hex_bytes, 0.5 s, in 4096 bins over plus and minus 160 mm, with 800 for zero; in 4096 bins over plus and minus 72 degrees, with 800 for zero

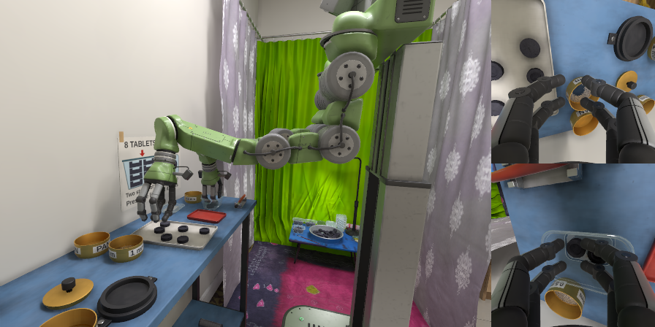R -131 305 987, 8 94 33, -24 34 -91, 21, tips 18 -19 146, 18 18 146, -18 18 146, -18 -18 146. L -242 244 606, -8 95 -32, -23 -33 -92, 21, tips 18 19 146, 18 -19 146, -18 -19 146, -18 19 146. Base. Camera 338, 0 15 99, 100 -3 0

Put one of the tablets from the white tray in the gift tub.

7F8800756800800800CEE800800800800800800800800800800800800800800800800800800D4C800800800800800800800800800800800800800800800
